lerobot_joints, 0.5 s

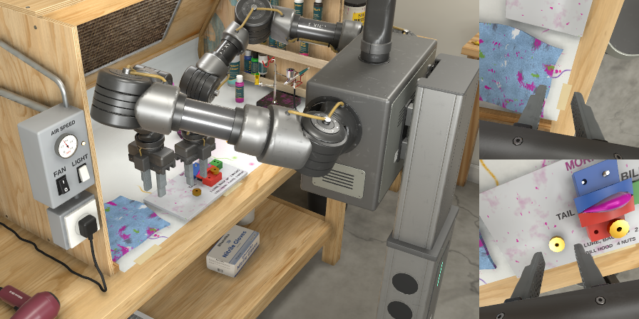R joints 102 -13 -122 82 -56 17 19, 493 55 71, 0 0 -100, -21 -98 0, 41. L joints 110 32 -117 112 -69 10 71, 493 240 145, 0 0 -100, -99 10 0, 35. Torso joints 721. Base. Camera -316 1232 1025, 42 -73 -53, -87 -49 -1
{"right_j1.pos": 102.4, "right_j2.pos": -13.4, "right_j3.pos": -122.4, "right_j4.pos": 81.9, "right_j5.pos": -56.4, "right_j6.pos": 16.8, "right_j7.pos": 18.7, "right_grip.pos": 38, "left_j1.pos": 109.8, "left_j2.pos": 32.5, "left_j3.pos": -116.9, "left_j4.pos": 112.0, "left_j5.pos": -68.9, "left_j6.pos": 9.5, "left_j7.pos": 71.3, "left_grip.pos": 32, "t1.pos": 721.2, "forward.pos": 0.0, "left.pos": 0.0, "turn_left.pos": 0.0}

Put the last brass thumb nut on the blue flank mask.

{"right_j1.pos": 101.2, "right_j2.pos": -13.9, "right_j3.pos": -122.1, "right_j4.pos": 80.5, "right_j5.pos": -57.1, "right_j6.pos": 16.3, "right_j7.pos": 11.9, "right_grip.pos": 38, "left_j1.pos": 109.7, "left_j2.pos": 32.5, "left_j3.pos": -116.9, "left_j4.pos": 112.0, "left_j5.pos": -68.9, "left_j6.pos": 9.4, "left_j7.pos": 71.3, "left_grip.pos": 32, "t1.pos": 721.9, "forward.pos": 0.0, "left.pos": 0.0, "turn_left.pos": 0.0}
